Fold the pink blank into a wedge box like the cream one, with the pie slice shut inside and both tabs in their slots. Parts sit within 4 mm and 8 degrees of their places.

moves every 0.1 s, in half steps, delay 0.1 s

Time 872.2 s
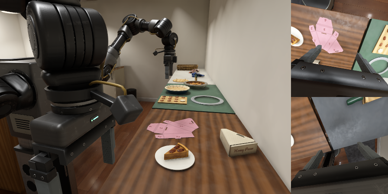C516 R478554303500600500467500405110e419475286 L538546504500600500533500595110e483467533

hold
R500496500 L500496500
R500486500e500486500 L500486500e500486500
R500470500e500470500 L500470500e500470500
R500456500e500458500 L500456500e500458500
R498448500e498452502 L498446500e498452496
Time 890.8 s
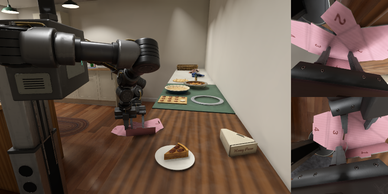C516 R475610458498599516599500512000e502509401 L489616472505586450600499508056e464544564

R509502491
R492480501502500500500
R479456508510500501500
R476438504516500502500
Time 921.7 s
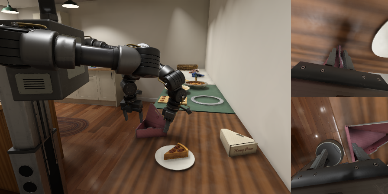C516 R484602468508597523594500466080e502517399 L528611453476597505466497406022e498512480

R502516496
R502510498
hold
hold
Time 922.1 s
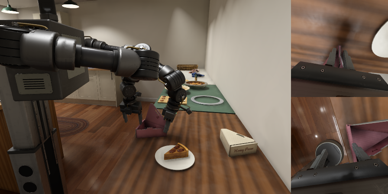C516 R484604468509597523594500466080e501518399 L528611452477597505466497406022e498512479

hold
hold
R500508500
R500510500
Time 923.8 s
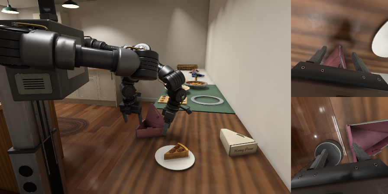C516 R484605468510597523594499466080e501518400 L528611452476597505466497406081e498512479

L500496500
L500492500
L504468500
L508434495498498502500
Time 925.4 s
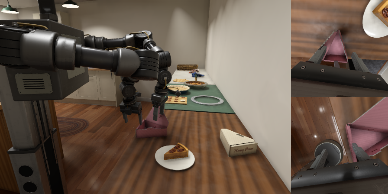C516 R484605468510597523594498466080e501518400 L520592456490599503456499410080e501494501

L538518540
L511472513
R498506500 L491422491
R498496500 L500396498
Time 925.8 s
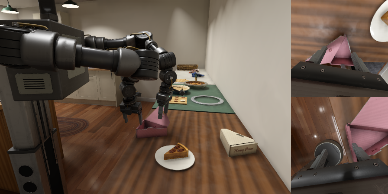C516 R484605468510597523594499466080e501518400 L524587460490599503456499410081e501490504

R500480496 L525404526e492446519
R508456477498504504500 L554444559
R521442452496510504500e518448460 L566490582498500504500
R550460433495520507500e520456440 L552520595483506514500
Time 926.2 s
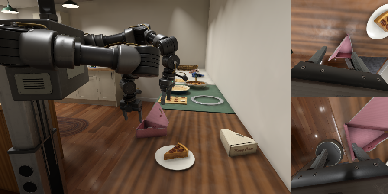C516 R485597463508597522593500463080e503512395 L532574470490599503456498410081e500483509

R574486420491528509500 L526532600468514525500
R590502417489532511500 L508538606459518532500
R590502419489532509500 L502534598459518532500
R592502416489532509500 L500520564472512521500
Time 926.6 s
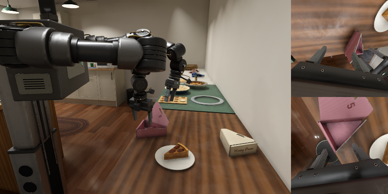C516 R502595446506599513583503444080e506508380 L536581491469593481451467420081e500492519

R588502415489532509500 L500506520
R586502413489532509500
R586500413489534509500e500484464
R590500417489534509500e502468482
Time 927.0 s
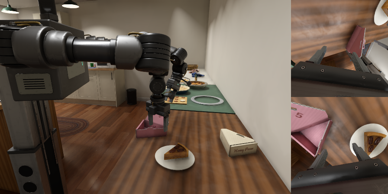C516 R520596429500600505568503426080e507506371 L536582493465591477450461423081e500494518

R593502420489532509500e501474494
R591502421489532507500e500490502
R583502423491530507500e501500510
R551500449494520505500
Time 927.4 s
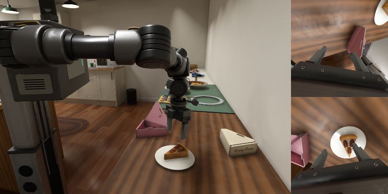C516 R539596413494600498549501413080e507503370 L536582494465591477450461423081e500494518

R516500480
hold
hold
R500500502
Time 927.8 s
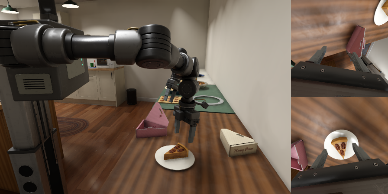C516 R541596410493600498546501411080e507503371 L536582494465591477450461423081e500494518

hold
R502518500
R502550502498500500500
R500568502
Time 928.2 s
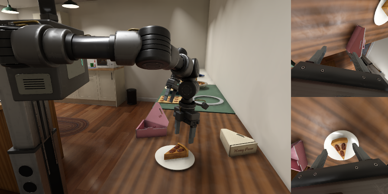C516 R542600410493600497546501411080e507506373 L536582493465591477450461423081e500494518

R500566500
R502550500
R500538498500500498500
R500526500
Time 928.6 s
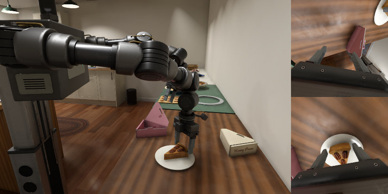C516 R542612410493600497546500411080e506514376 L536582493465591477450461423081e500494518

R500516500
hold
R500504500
hold
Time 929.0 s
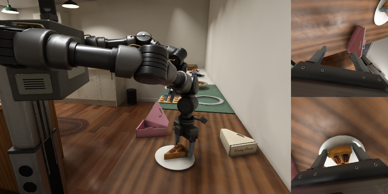C516 R542614410494600497546500411080e506516377 L536582494465591477450461423081e500494518

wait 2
R498500500500500500474
hold
R500500500
hold
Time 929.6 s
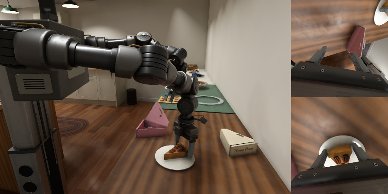C516 R542614410494600497546500411070e506516376 L536582493465591477450461423081e500494518

hold
hold
hold
hold
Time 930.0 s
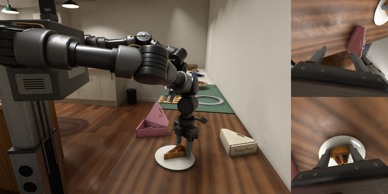C516 R542614410494600497546500411057e506516377 L536582493465591477450461423081e500494518

R500494500
R500486500500500500496
R500472500
R496458502500496500500
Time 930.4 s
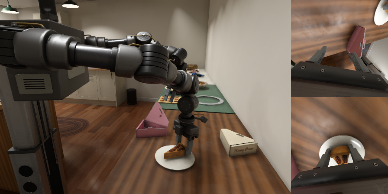C516 R542612410494600497546500411056e506514376 L536582493465591477450461423081e500494518

R491440509500484500500e507450491
R484430518500468500500
R473444531498448502500
R464466542498432502500
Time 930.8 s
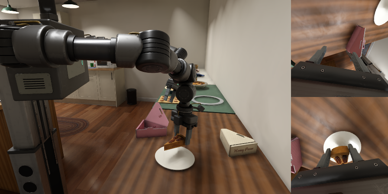C516 R539599414495600495564500423055e507504375 L536582493465591477450461423081e500494518

R461478548500424500500
R463478548500424500500
R462478546500422502500e497464532
R460480546500422502500e495462535
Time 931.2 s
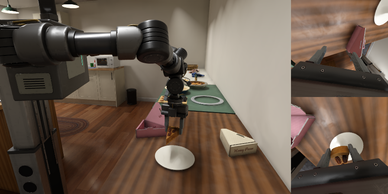C516 R531595423498600493595500468055e507497381 L536582493465591477450461423081e500494518

R459482548500422502500e494464537
R459486550500422500500
R461494548500424500500
R459498550500422500500
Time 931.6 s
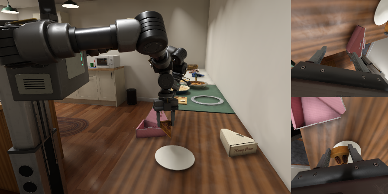C516 R523592434502600493597500523055e505491388 L536582494465591477450461423081e500494518

R459500548500422500500
R459498550500422500500
R459498552500422500500e485478548
R457500553500422500500e483480550
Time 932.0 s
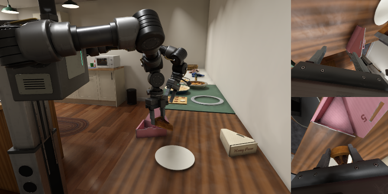C516 R514593444505600495570500571055e503488397 L536582493465591477450461423081e500494518

R457500553500424500500e488496537
R453502555500430502500e489512535
R442514568500456500500e487538548
R433524579
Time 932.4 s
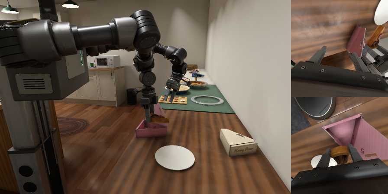C516 R504594456507600498531500595055e500490406 L536582493465591477450461423081e500494518

R451520557500498500500
R480508524
hold
hold
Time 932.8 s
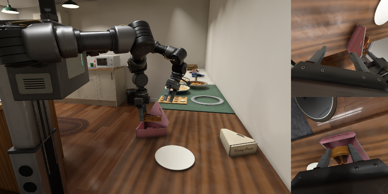C516 R498596463507600497530501595055e497494413 L536582494465591477450461423081e500494518

hold
hold
R500532498500502498500e505544493
R502564496500504498500e505580491
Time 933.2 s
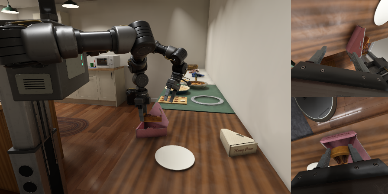C516 R498598463507600498530500595055e498497413 L536582494465591477450461423081e500494518

R501576494e501590492
R503564494e497566494
R502546498e496546498
R498534500e496536498
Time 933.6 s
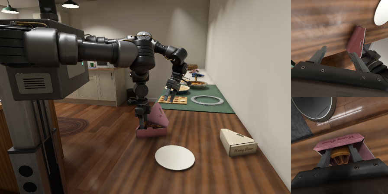C516 R499612462507600498532500595055e497512412 L536582493465591477450461423081e500494518

R498518502e496526500
R500510500e498520498
hold
R500502498
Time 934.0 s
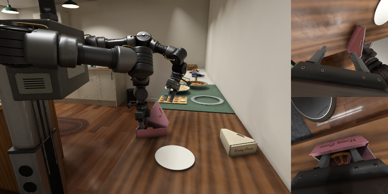C516 R499615462507600497532500595055e497516411 L536582494465591477450461423081e500494518

hold
hold
hold
hold
